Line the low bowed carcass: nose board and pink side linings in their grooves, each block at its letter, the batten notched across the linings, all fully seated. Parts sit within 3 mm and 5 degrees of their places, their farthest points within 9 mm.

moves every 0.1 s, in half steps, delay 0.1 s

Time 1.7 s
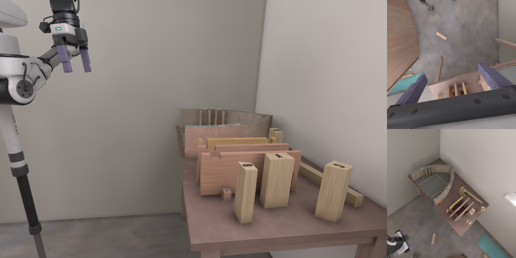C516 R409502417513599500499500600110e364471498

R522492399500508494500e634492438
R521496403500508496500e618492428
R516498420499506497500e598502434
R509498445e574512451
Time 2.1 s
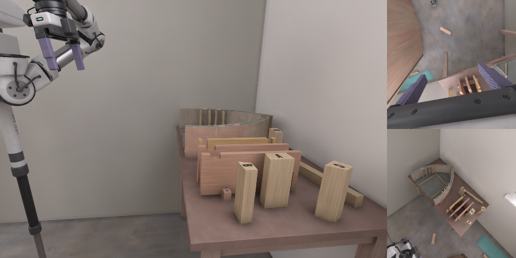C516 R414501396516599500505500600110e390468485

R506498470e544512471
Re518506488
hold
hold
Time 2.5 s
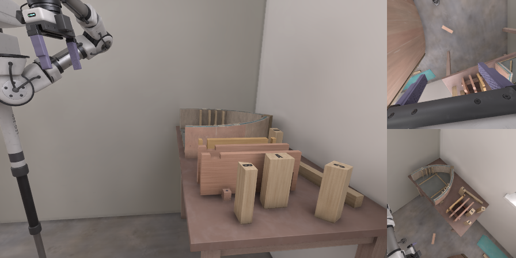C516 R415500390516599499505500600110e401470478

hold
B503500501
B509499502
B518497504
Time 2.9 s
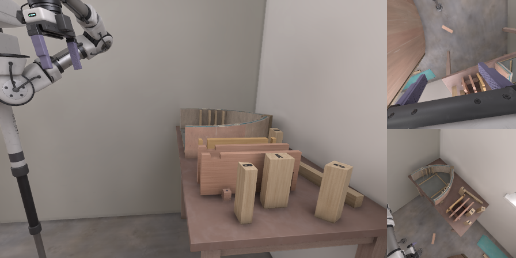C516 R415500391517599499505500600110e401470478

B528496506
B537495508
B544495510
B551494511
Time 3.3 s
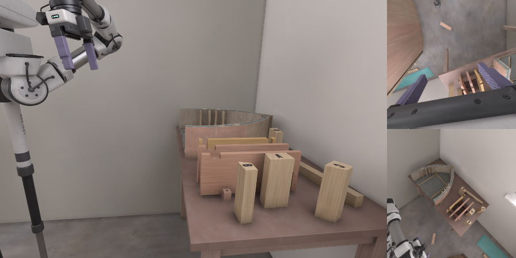C516 R428500394517599499503500600110e411470480

B557493512
B563492513
B567492515
B569492516
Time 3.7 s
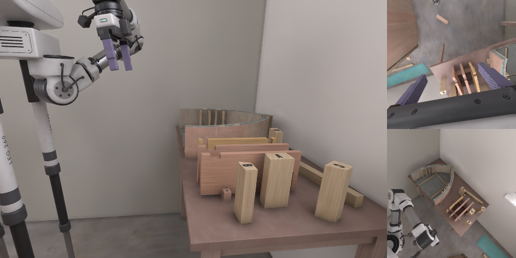C516 R454500401517599500499500600110e432470487

B570491516
B570491515
B569492515
B567492515
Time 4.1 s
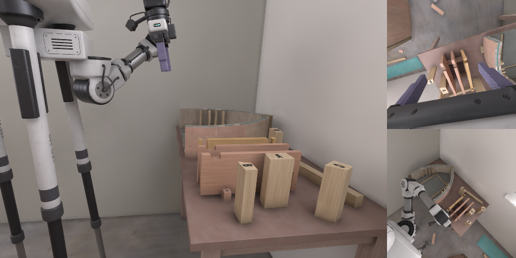C516 R484500412516599501495500600110e458470496

R499500502501500498500 B563492514
B558493513
B552494511
B546494510
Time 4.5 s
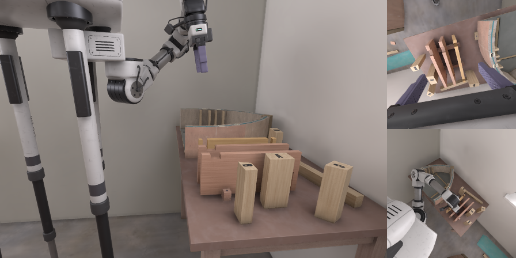C516 R511501422517599502491500600110e482470505

B538495508
B530496507
B521497505
B511498503
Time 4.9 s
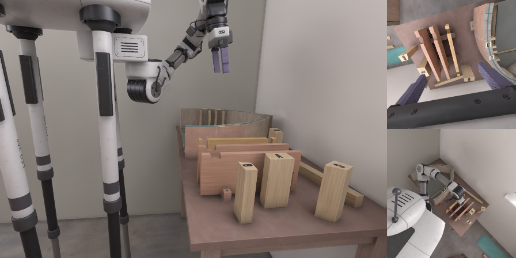C516 R526501429517599502488500599110e496470512

hold
hold
hold
hold
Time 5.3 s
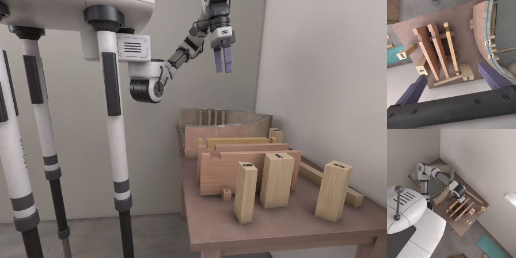C516 R527500429517599502488500599110e499470513

hold
hold
R504512500500500500460
R512526503499500502460
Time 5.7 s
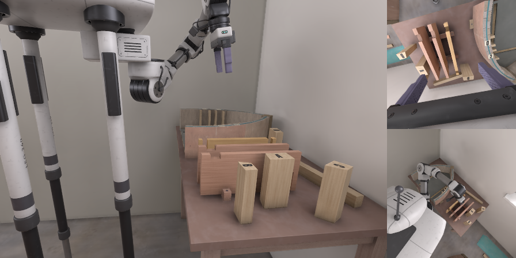C516 R527501429517598502488500599110e499469513

R520548504500500506460
R528568505499500508460
R533582503498500510460
R535586504497500512471
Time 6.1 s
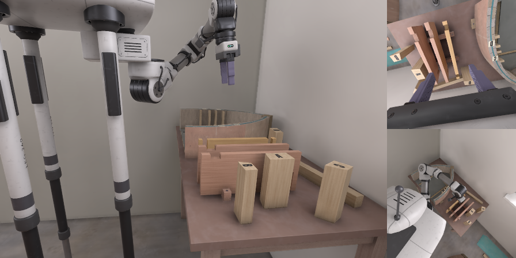C516 R532512430513599502488500599065e501474514

R537586504497500512500
R536586506497500512500e522540505
R534582506498500510500
R531572504499500508500
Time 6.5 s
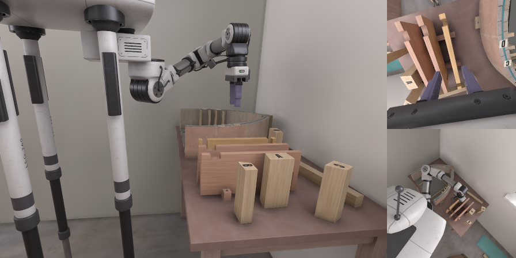C516 R540531431503600500488500599044e507484516

R523552503
R514532502
R506514500500500500500
hold
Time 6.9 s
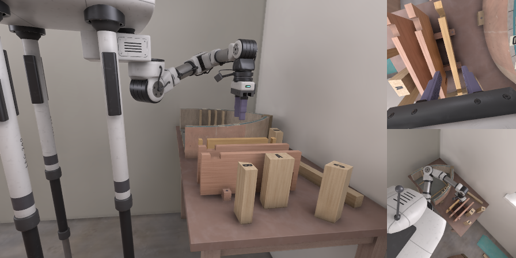C516 R544541432500600500488500599044e510489516

R500500500
hold
R500502500
R500512500
R500528500
R500554500
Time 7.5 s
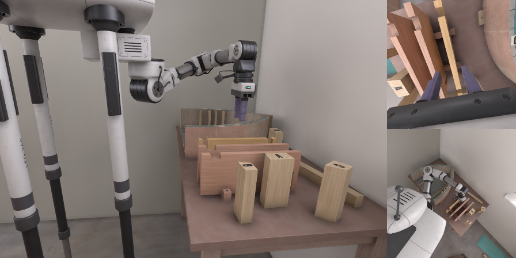C516 R544542432500600500488500599044e510490516

R500576500
R500590500
R500588500
R500572500
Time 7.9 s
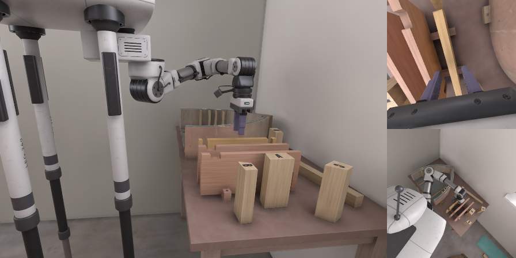C516 R544557432500600500488500599044e512497517

R498552499
R498532499
R500518500
R502508501
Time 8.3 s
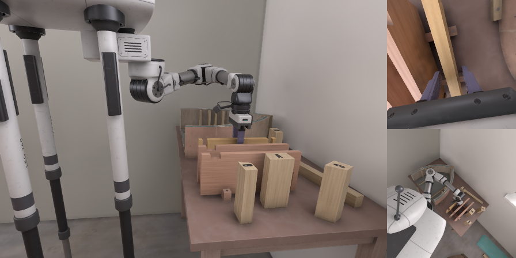C516 R544570432500600500488500599044e514503517

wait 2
R500500500500500500460
R500500500500500500460
R500500500500500500460
hold
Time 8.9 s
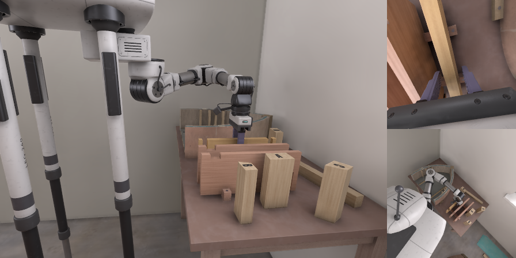C516 R544571432500600500488500599044e514503517

R500500500500500500460
hold
hold
hold
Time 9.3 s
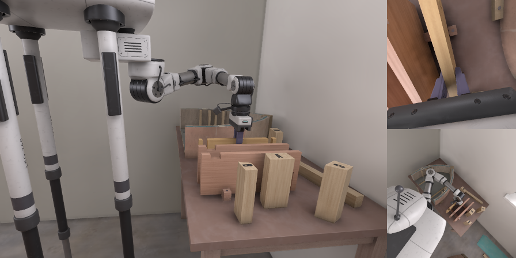C516 R544571432500600500488500599018e514503517

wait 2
R500488500
R500474500
R500450500
R499426502
R499404502
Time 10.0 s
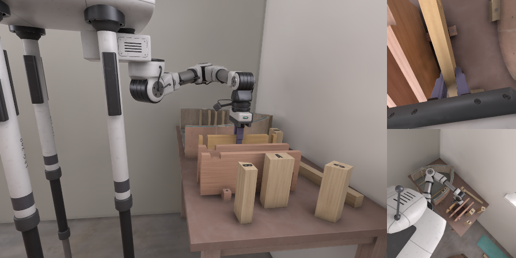C516 R544565432500600500488500599018e513501517

R499392502
R500386500
R502388501
R503400508501498498500
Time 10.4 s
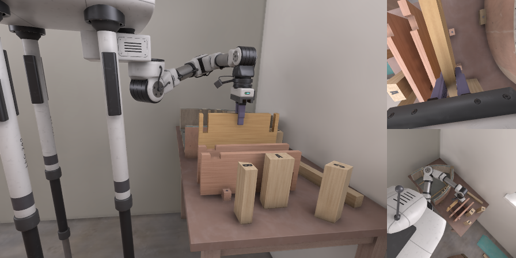C516 R544543432500600500488500599018e510491516

R504416521501494498500
R508440553500482500500
R513462585500468500500
R518480605500456500500
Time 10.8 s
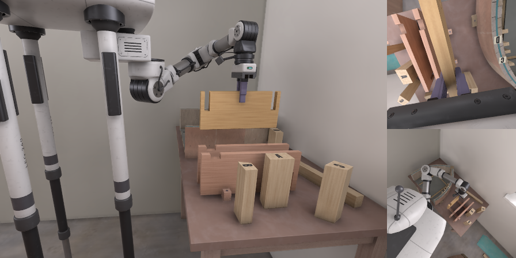C516 R545525437501600500482500598018e505484517

R518492609500450500500
R517496611500448500500e425502536
R517498611502448501500e430500529
R519498612502448501500e436500524
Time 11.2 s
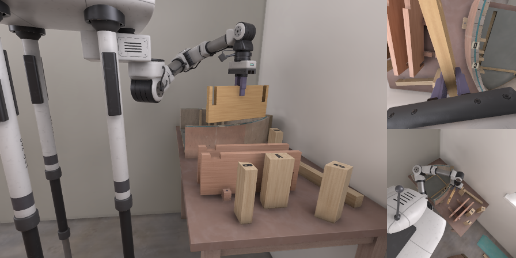C516 R549523460501600500449501586018e489485527

R519498612500448500500e442502520
R519498612500448500500e448500515
R517498611500448500500
R518498609500450500500
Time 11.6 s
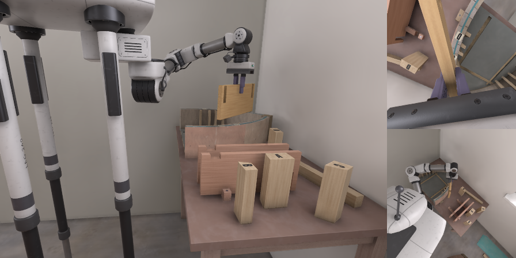C516 R553523485500600500420500561018e477486531

R519500612501450498500
R519500612503448499500
R520498610502448501500
R520500610500448500500
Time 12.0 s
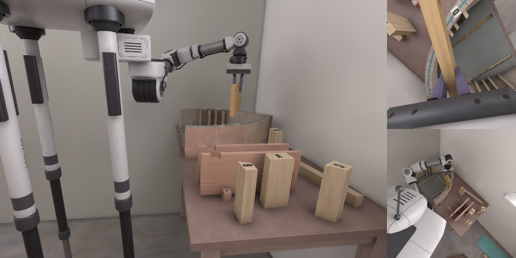C516 R556523509500600500404500526018e471486532

R519506607500452500500
R517520596500464500500
R515532575501478498500
R510536543501490498500
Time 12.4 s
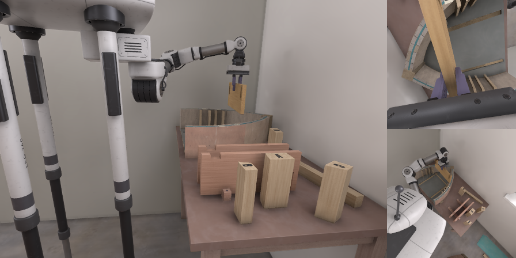C516 R559525531500600500400500493018e471487533

R503530514
R501516498
hold
R501498498500500500500
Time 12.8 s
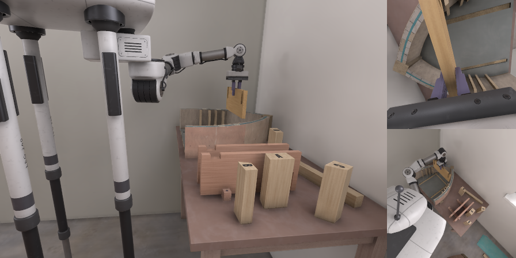C516 R561532537500600500401500488018e471490534

hold
hold
R503506499
R503516499
R503530499
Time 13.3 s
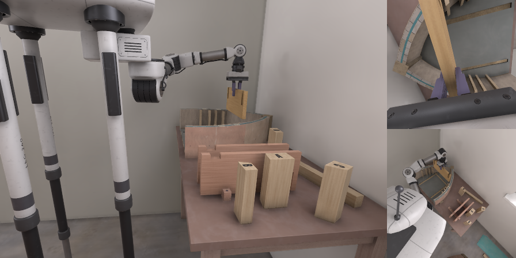C516 R561533537500600500401500488018e471491534

R500544500
R500560500
R500570500
R503576499
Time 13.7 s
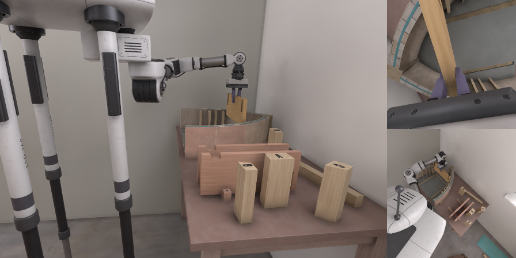C516 R561544537500600500401500488018e471495535

R504576500
R507568499
R507558499
R507544499
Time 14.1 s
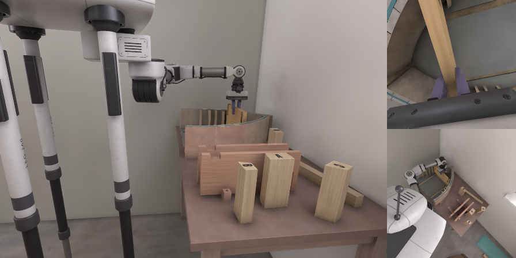C516 R562560537500600500401500488018e471503537

R504532502
R502520501
R500512500
hold
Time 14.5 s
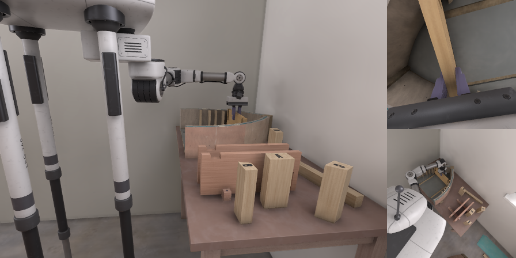C516 R563566537500600500401500488018e472507537

hold
hold
hold
hold
R500496500
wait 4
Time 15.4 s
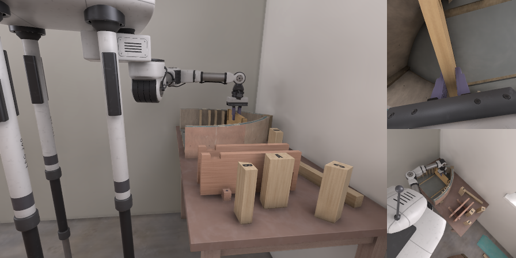C516 R563567537500600500401500488018e472507537

R498502499
R498506499
R498510499500500500500
R499508502
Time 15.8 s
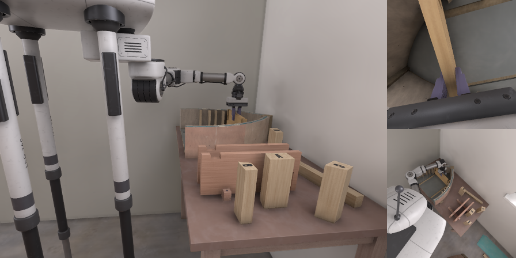C516 R563567537500600500401500488018e472507537

R500510500
R500512500
R500518500
R500522500
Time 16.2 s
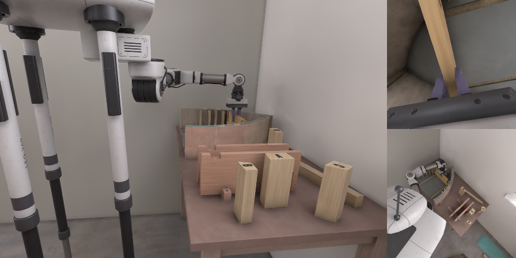C516 R563569537501600500401501488018e472508537

R499522497
R501526498
R501528498
hold
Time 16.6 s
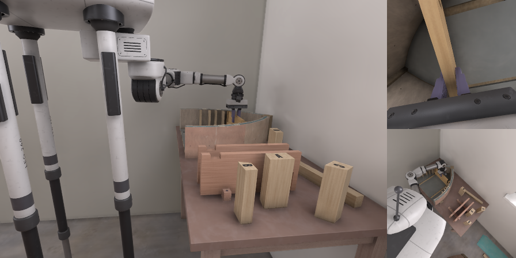C516 R563570537500600501401501488018e472509537

hold
R499514497
R499504497500500500524
R499500497
hold
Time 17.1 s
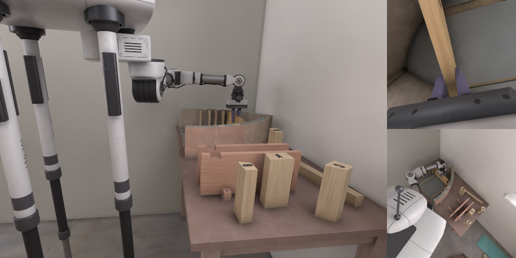C516 R563570537500600501401501488018e472509537

hold
hold
hold
R499498502
R499486502
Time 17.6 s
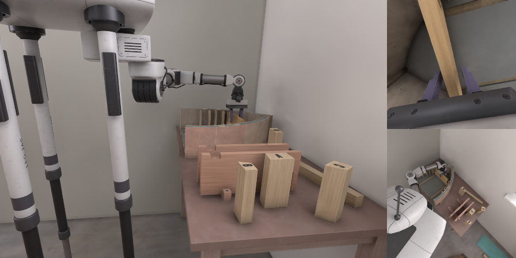C516 R563570537500600501401501488042e471509537

R500466500
R500436500
R500412500500500500503
R499400497
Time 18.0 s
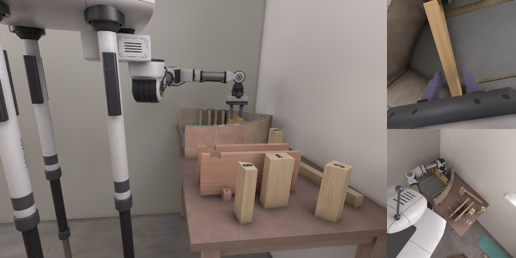C516 R563563537501600501401501488042e471505537

R499404487499496502500
R496422457499488502500
R491444427500480500500
R487468406500472500500
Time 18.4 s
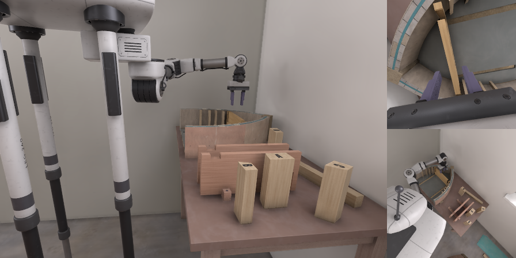C516 R562543533500600500401500484045e472495535

R487486395500464500500
R488496391500462500500
R488500391500462500500
R487502391499460502500
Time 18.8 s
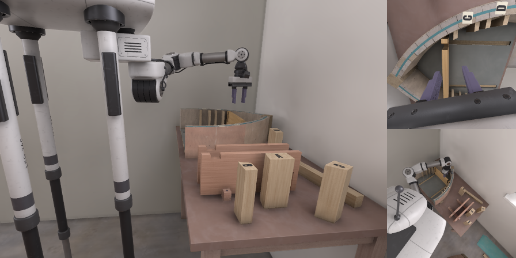C516 R560539512501600501408501461045e472489533

R487502391497460501500e526488489
R488500393498462499500e534502492
R488500393498462499500e541500489
R488500393500460500500e550508488
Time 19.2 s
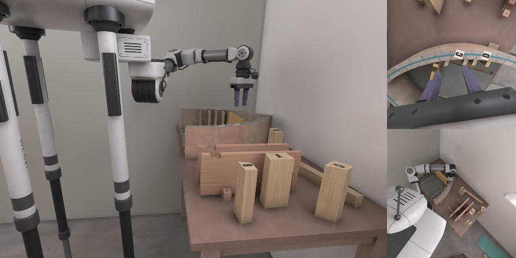C516 R557539488501600501423501437045e477485531

R488500391500460500500e555500482
R488500391498462499500e561502478
R488498393498462499500e565502473
R486500393497460501500e568500467
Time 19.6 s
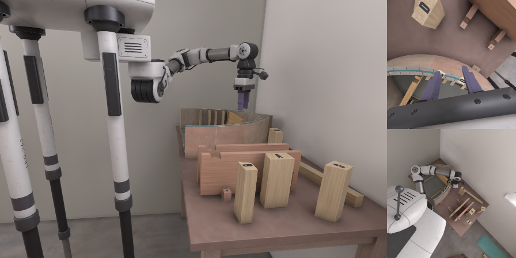C516 R555539465501600501443501418045e489485527

R488502393499460502500e574504461
R488500391500462500500e574494452
R488500391500462500500e576500447
R488500393498460499500e574500440
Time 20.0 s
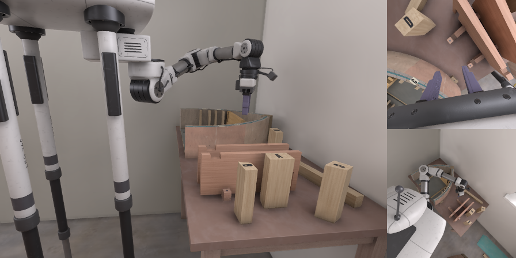C516 R552539442500600501469501405045e504485518

R488502393498460499500e572498435
R488500393500462500500e575506427
R488502391500464500500e569504420
R491506397498472499500e559498418
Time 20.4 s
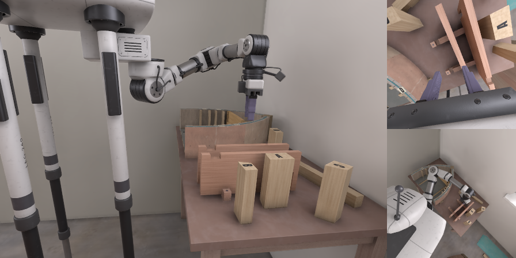C516 R550539419500600501497501400045e520485504

R491508406498482499500e558518422
R492512430498490499500e545526443
R495516459e524518467
R498510484
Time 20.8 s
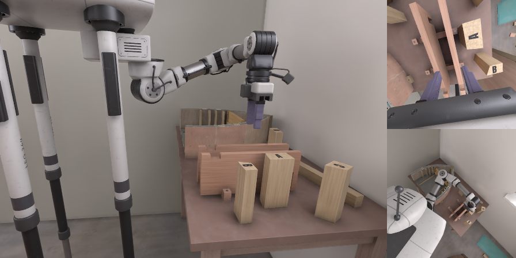C516 R548541399501600500512500401045e532488489

hold
hold
hold
hold
R500512500
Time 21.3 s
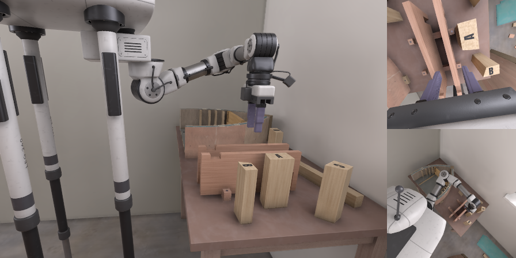C516 R547542397501600500512500401045e533488487

R500528500
R500554500
R500576500
R500588500
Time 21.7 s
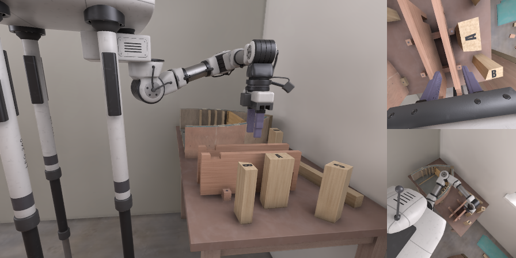C516 R547548397501600500512500401045e534491487

R500588500
R500570500
R498550499500500500500
R498532499
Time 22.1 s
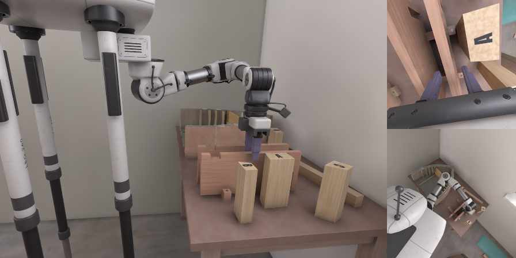C516 R548566397501600500512500401045e536498487

R500518500
R500508500
hold
R500500500
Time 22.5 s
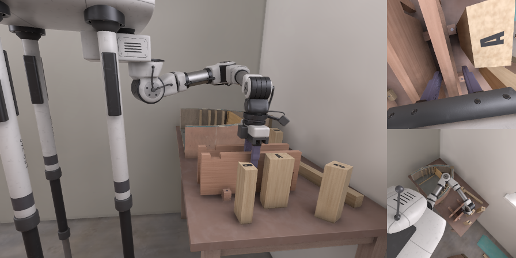C516 R547570397501600500512500401045e537501487

R500500500500500500460
R500500500500500500460
R500500500500500500460
R500500500500500500461
hold
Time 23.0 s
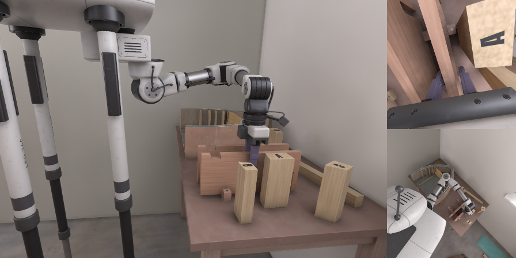C516 R547570397501600500512500401025e537501487

hold
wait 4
R500488500
R500474500
R500450500e495482502
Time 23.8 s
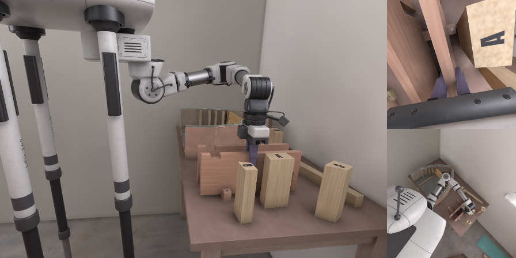C516 R547570397501600500512500401018e537500487

R502424501e492472503
R502404501
R500392500
R500386500
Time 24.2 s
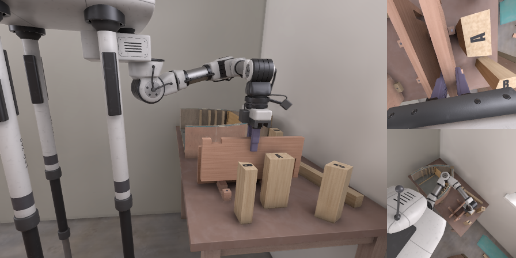C516 R547555397500600500512500401018e535494487

R501388503
R501400507
R499416519
R492438551e471486538
